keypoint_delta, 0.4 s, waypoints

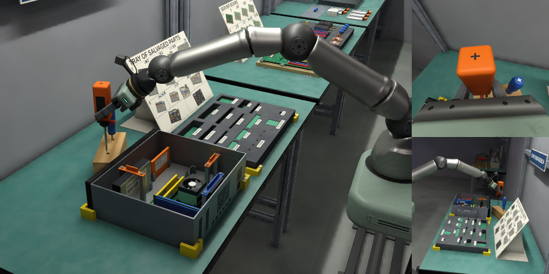R -278 581 1180, -79 62 5, 7 0 100, 42. Base. Camera 800, 2 49 87, 100 -3 0

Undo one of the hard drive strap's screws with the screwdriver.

R497495433497500568525500541 B500500500
